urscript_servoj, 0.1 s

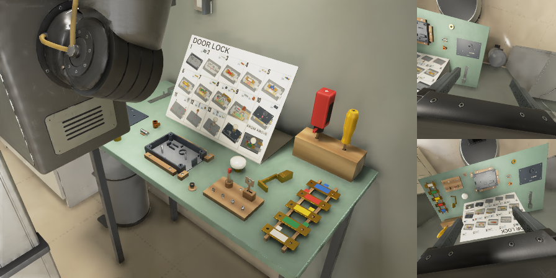R joints 151 -6 -134 99 -28 52 -159, 453 -5 440, 0 0 -100, 0 100 0, 110. L joints -22 131 23 117 -67 30 140, 413 451 366, 0 0 -100, 0 100 0, 110. Torso joints 813. Base. Camera -173 -649 659, 60 56 -57, 68 -74 0
servoj([2.6360, -0.1070, -2.3370, 1.7366, -0.4827, 0.9130, -2.7675]) # right
rq_move(0) # right
servoj([-0.3848, 2.2800, 0.4034, 2.0484, -1.1677, 0.5286, 2.4422]) # left
rq_move(0) # left
set_torso([0.813])
set_base([0.000, 0.000, 0.0000])

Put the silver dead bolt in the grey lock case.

servoj([2.6373, -0.1067, -2.3361, 1.7384, -0.4832, 0.9124, -2.7661]) # right
servoj([-0.3821, 2.2785, 0.4027, 2.0504, -1.1684, 0.5282, 2.4422]) # left
